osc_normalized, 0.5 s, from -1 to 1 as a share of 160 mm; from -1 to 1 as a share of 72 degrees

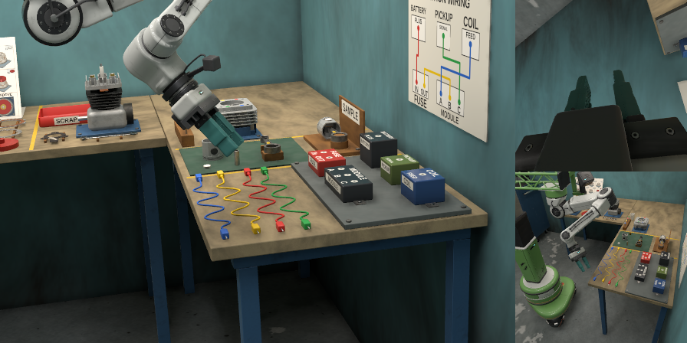R 590 -320 228, 55 -37 -75, 56 83 0, 32. Base. Camera 144 -1731 631, 32 90 -30, 94 -34 -5

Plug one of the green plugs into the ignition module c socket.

[0.547, 0.464, -0.001, -0.002, 0.001, -0.189, 0.31, 0.000, 0.000, 0.000]
